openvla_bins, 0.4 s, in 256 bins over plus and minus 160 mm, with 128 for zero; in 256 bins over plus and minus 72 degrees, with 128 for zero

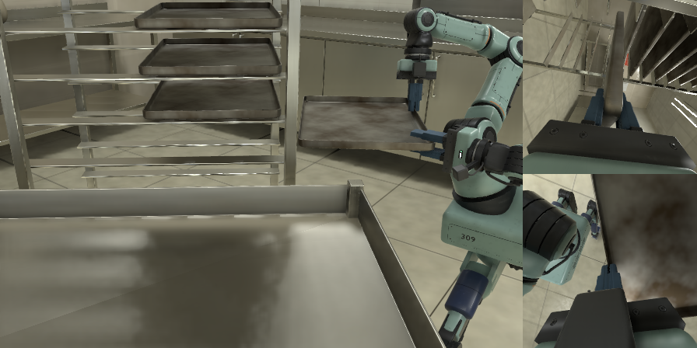R 409 -180 1366, -3 99 14, -99 -4 10, 3. L 350 -75 1144, -77 -25 59, 0 -92 -39, 24. Camera 1297, 0 -92 -39

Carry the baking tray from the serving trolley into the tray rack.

83 125 148 128 121 125 0 98 125 145 128 121 125 0
